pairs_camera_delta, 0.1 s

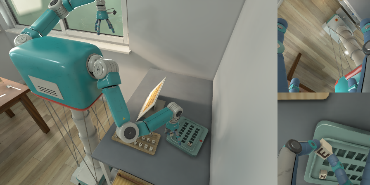R 212 262 940, 6 77 63, 92 -28 26, 19, tips 0 -16 123, 93 0 112, 0 16 124, -92 0 112. L -244 -443 1029, 1 76 65, 92 24 -30, 126, tips 0 73 123, 73 0 123, 0 -73 123, -73 0 123. Base. Camera 894, 0 -76 -65

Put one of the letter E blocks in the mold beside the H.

R: position x=+24 y=+4 z=-4 rotation rx=+0.2 ry=+7.6 rz=+5.2 grip=-15 thumb thumb_x=+0 thumb_y=+2 thumb_z=-1 index index_x=+0 index_y=+0 index_z=+0 middle middle_x=+0 middle_y=-4 middle_z=-2 | L: position x=+0 y=+0 z=+0 | base forward=+0 left=+0 turn_left=+0.0
